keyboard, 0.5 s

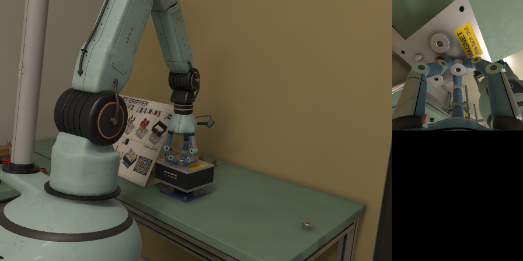R -29 347 1144, 1 100 1, -25 1 -97, 23, tips 0 -18 146, 17 10 145, -18 10 146. Base. Camera 472, 1 22 98, 100 -5 0

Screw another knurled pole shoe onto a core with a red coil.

> e1 x15 thumb 0 -9 5 index 11 5 5 middle -12 8 7
